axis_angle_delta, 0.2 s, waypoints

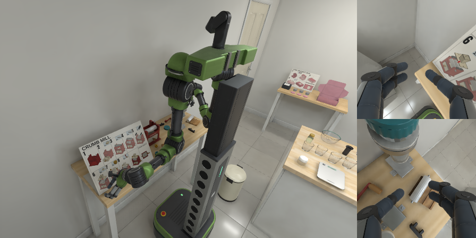R 425 -409 171, 17 -39 -91, -60 -77 21, 45, tips 0 -32 146, 12 30 146, -12 30 147. L 170 592 123, 41 50 -77, 78 -63 0, 32, tips 0 25 145, 12 -24 146, -12 -24 147. Base. Camera -421 886 981, 49 -69 -53, -76 -64 11

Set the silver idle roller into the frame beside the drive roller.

right position: -0.3 -0.2 -0.5; rotation: 0.49 0.03 -0.87 4.0; gripper: 4.5; thumb: 0.0 0.0 0.0; index: 0.0 0.0 0.0; middle: 0.0 0.0 0.0
left gripper: 3.2; thumb: 0.0 0.0 0.0; index: 0.0 0.0 0.0; middle: 0.0 0.0 0.0
base: 0.0 0.0 0.0
